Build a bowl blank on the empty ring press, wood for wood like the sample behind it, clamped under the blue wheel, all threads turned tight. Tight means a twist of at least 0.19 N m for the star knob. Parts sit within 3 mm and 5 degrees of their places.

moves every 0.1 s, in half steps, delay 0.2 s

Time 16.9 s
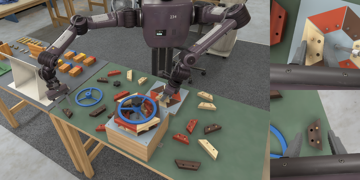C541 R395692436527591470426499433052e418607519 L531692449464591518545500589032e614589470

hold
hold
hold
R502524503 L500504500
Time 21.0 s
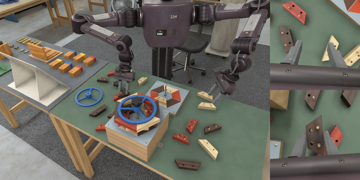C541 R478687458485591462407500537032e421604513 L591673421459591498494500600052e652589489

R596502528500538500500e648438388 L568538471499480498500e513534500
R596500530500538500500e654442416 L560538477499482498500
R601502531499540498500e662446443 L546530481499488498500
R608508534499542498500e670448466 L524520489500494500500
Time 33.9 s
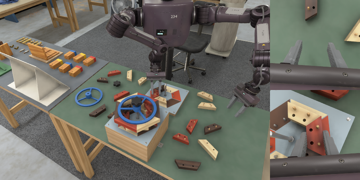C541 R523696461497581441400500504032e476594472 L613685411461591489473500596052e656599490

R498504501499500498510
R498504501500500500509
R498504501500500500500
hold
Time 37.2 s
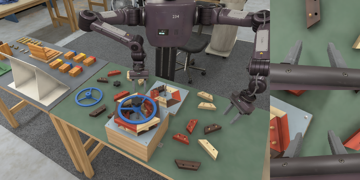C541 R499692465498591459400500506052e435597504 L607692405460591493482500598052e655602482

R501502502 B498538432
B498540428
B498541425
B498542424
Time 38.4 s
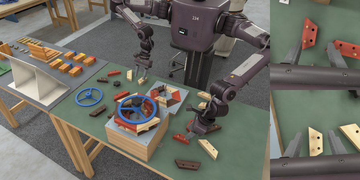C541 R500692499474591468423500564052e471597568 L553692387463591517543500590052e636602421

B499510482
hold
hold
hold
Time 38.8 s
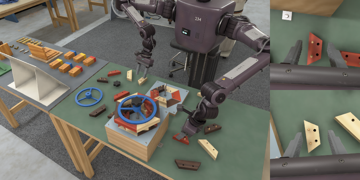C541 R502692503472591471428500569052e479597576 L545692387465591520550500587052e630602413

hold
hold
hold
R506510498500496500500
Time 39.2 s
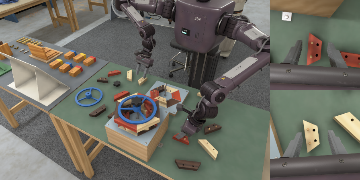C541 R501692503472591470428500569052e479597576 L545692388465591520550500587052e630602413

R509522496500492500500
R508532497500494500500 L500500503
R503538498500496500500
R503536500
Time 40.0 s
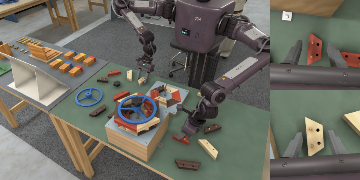C541 R503701502473591469425500566052e478603573 L545692387465591520549500587052e630602413

R501502502
R501502502500500500462
hold
hold
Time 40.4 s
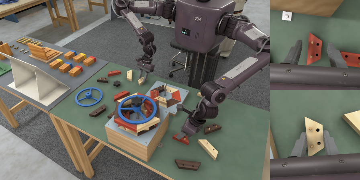C541 R503702502473591469425500566032e478603573 L545692387465591520549500587052e630602413

R501500502
R501490502
R503476500500496500500
R512452493500486500500
R524434485500474500500
R541440471500454500500
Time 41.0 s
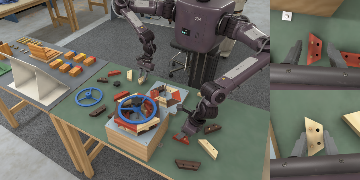C541 R503699501474591469424500565032e478602574 L545692387465591520549500587052e630602413

R555460461500436500500
R565482453500426500500e502484489
R568496451499420498500e502490476
R569500453499418498500
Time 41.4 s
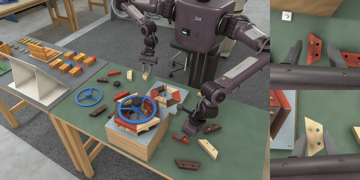C541 R512686495485592463407499536032e479596576 L545692388465591520549500587052e630602413

R571500454499420498500
R572502456499420498500
R570502457497420500500e509488433
R564502459498422501500
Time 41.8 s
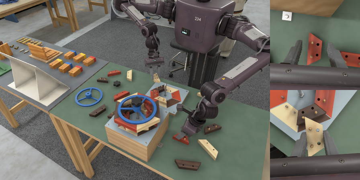C541 R527685485510592461403500475032e479595568 L545692388465591520550500587052e630602413

R557502467500430500500
R545510476499448498500
R529518485500466500500
R514524495500482500500
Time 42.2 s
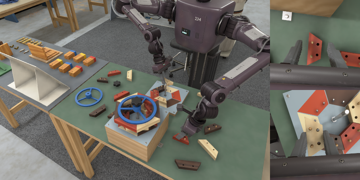C541 R542686475530592473433500425032e482593551 L545692387465591520549500587052e630602413

R503524500
R500516503
hold
hold
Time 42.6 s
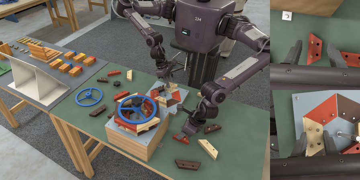C541 R546690473534591479447500415032e484595545 L545692387465591520549500587052e630602413

hold
R498506501 L507510500
R497510502 L512520499
R496514501 L512530499
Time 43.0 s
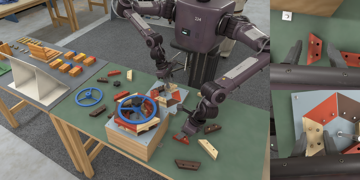C541 R546691473534591478447500415032e484596544 L545692387465591520550500587052e630602413

R496514498 L507536500
R497514500 L504534502
R500514503 L501526504
R501516504 L500512503
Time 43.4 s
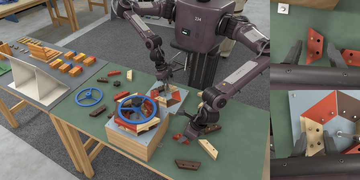C541 R545694472534591478446500416032e484597544 L547699387465591520550500587052e630604413

R500516503 L500504503
R500514503
R501510502
R501506502
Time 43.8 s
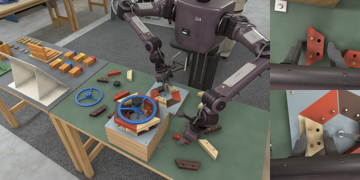C541 R545697472534591478446500416032e484599543 L547702387465591520549500587052e629606413

hold
hold
R501506502500498500510 L501500502500500500460
R501506502500498500509 L501500502500500500460
L500500503500500500460
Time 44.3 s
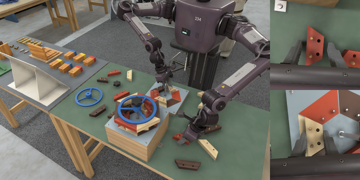C541 R545697472534591478446500416032e484599543 L547702387465591520549500587052e629606413

hold
L500500503500500500464
hold
R501496504 L502494503
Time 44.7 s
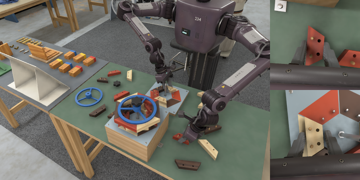C541 R545698472535591479447500415041e484600542 L547702387465591520549500587032e629606413

R500486503 L501484504
R500460503498500501511 L499466506498498501500
R500428503 L500442507500494500500
R501410504 L501438522500484500500
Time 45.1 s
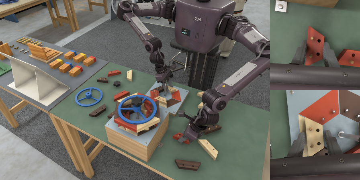C541 R545696472535591479447500415041e484599543 L547700387465591520549500587032e630605413

R501404504e509440526 L500454540500472500500
R498418504500504500500 L501474554500458500500
R491446504502508499500 L501490567500446500500
R469474509502522499500 L501500574500442500500
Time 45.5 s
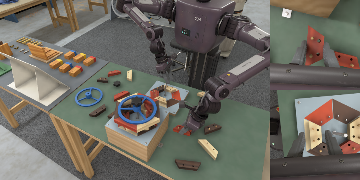C541 R545680472534591478447499415041e484588548 L547689390463591517541500591032e638602414

R439492519500544500500 L500502576500440500500e518500504
R411500528500566500500 L499500578500438500500
R387502536500584500500 L502500579500438500500
R375502540498594501500 L505502579500438500500
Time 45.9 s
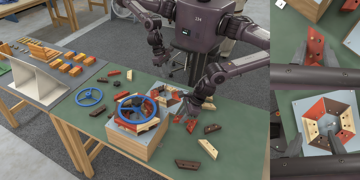C541 R538669474529591472432500427052e483586558 L548687406459591498495500600032e647603415

R370502541498596501500e501510577 L506502578501436502500
R369504542500598500500e505504559 L508502577500436500500
R368506545500598500500e506504541 L505502576502436499500
R369512546501598502500 L506502578502436499500e364472513
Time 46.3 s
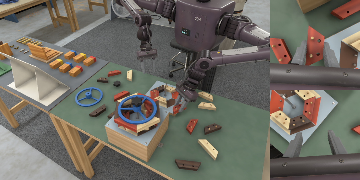C541 R511669482505591459401500487052e481590578 L548687424465591479450500586032e639602414

R368524547501598502500 L508502580500436500500e351454532
R369538549500598500500 L508504580500436500500e349438556
R371550552501598502500 L510508580500438500500e359434579
R374556553501598502500 L511512574500442500500e386448581
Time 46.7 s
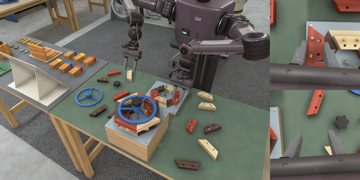C541 R481672492476591467419501559052e481591584 L549687441478591466415500553032e610596416

R379556552501596502500 L510516563500450500500e412462576
R392554546501588502500 L508516544503464500500e446474558
R411548538501574502500 L505512524503480500500e475482534
R438534527501554502500 L504508509501492502500e490490517
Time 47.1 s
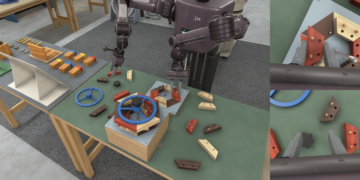C541 R452684503461592492481501598052e479595578 L551689457495591459401500513032e583585434

R467518513501530502500
R488508504501514502500 L504502502
L504500502500500500500
hold
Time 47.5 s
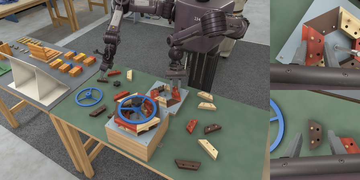C541 R437691510461592509524500597052e478599569 L551691460498591459400500504032e579583439

hold
hold
hold
hold
R504500499 L503504498
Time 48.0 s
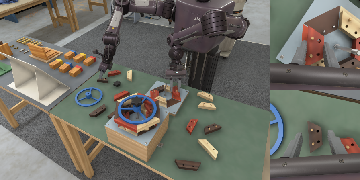C541 R436692510461591511526500597052e478600568 L551691460498591459400500504032e579583439

hold
R503500498 L503502498
hold
hold
R504524502 L503504500500498500500e501492504
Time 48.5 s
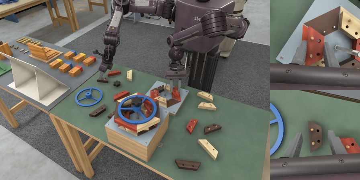C541 R437692510461591511525500597052e478600568 L551691460499591459400500504032e580583438

R507544502498500501500 L504506502e497488510
R506548501 L501510502e496488511
R503538500 L500514500e494490512
R503522500 L500516500
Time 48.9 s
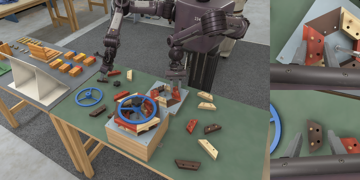C541 R437697510461591510525500597052e478602567 L551692460499591459400500503032e579582440

L502514499
L504514499
L503514500
L501514502
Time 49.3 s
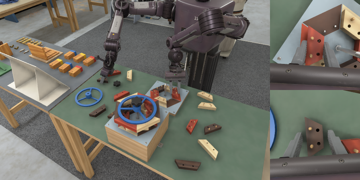C541 R437702510460591510525500597052e478604566 L551694460499591459400500503032e577582441

L503516500
hold
hold
R503500500500500500460 L503502500500500500510
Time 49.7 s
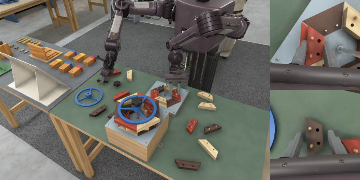C541 R437702510460591510525501597052e478604566 L551697460499591459400500503032e576584441

R503500500500500500460 L503502500500498500509
R503500500500500500460
hold
R503500500500500500460 L502502499
R503500500500500500465
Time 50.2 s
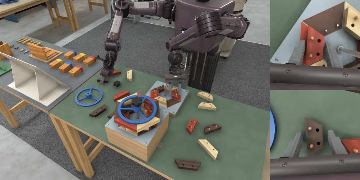C541 R437702510460591510525501597050e478604566 L551697460499591459400500502042e576584442

R503498500
R503490500 L503494500
R504476499 L503482500500500500511
R508446497 L503458500e522458503
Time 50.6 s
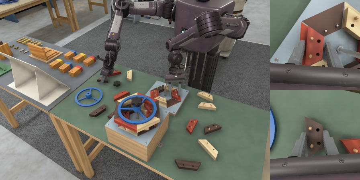C541 R437702510461591510525500597032e478604567 L551697460499591459400500502041e576584442

R517414492500498500500 L503438500e532430516
R539396478502492499500e510446500 L504430499e540430513
R563392465502488499500e518420481 L506432498500504500500e546456488
R584404449501484502500e529406465 L513454480503510500500
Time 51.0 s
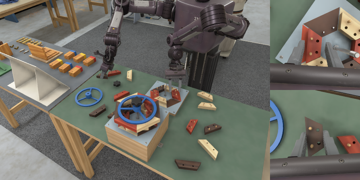C541 R439690509461591509525501597032e478599569 L551688460499591459400500502049e580576443

R600424440501480502500e536410455 L523478460507520500500
R606456438502478499500e536430448 L537494432513536498500
R607482439502480499500e538444441 L549500413516548495500
R602496443500480500500e534462439 L557502407518552494500
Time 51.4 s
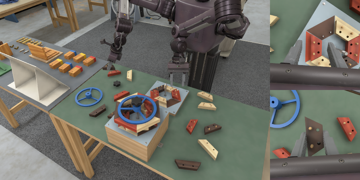C541 R456669499459591505512501599032e484581564 L553677456496592462401500511052e592569437

R596500445500480500500e528480444 L558502408517554492500
R593502447499482498500e531482441 L557510409516556491500
R591504448499482498500e543474437 L557518409514556489500e633574480
R592502446500480500500e546478438 L559528405513556488500e605592483
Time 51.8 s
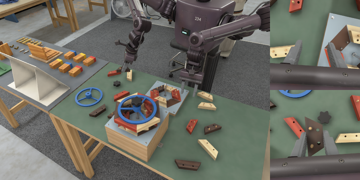C541 R478666485459591499497500600032e492572551 L565677435489597478412500547052e629573423

R599502442500480500500e543490437 L564544399514558485500e569590488
R604502442499480498500e545496436 L562550400510556483500e536570491
R603500440499478498500e545504436 L554548416506550485500e508548491
R602500443500478500500e545512436 L540540440503538488500e494524492
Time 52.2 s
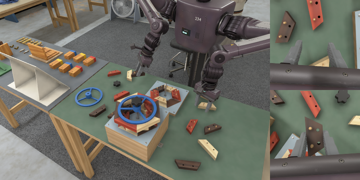C541 R500666473460591493482500598032e501568537 L578684414492599494440499580052e654592420

R605502443500478500500e555512436 L521524469501522492500
R602504443499480498500e563510440 L509512488500510497500
R597508446497480500500e565510446
R582526456498482501500
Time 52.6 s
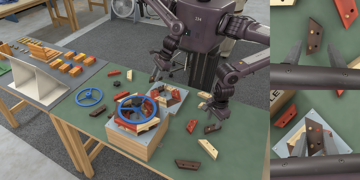C541 R523666459462591487466499594032e512570522 L588692399500600500464500593052e654599418

R559556468500488500500
R533582480499494498500e513562458
R512594493499496498500e492576466
R501582502e490564477
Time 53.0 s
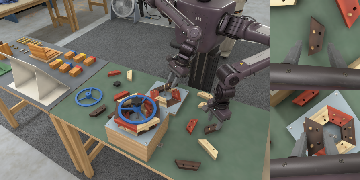C541 R542673449463591482454499589032e525575511 L588693399500600500466500594052e654599418

R502552503e495544486
R502524503e495524494
R501510504
hold
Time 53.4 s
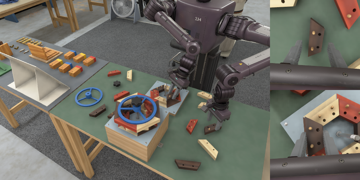C541 R543690447464592481453500588032e523589505 L588693399500600500466500594052e654599418

R500500503
hold
hold
hold
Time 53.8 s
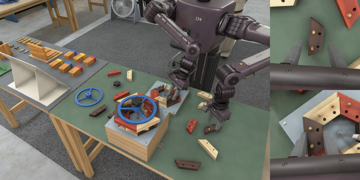C541 R543691447464591481453500588032e523591505 L588693399500600500466500594052e654599418

R499502506 L499498506
R498502507
L498500504
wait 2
R501504502 L501524502499502498500
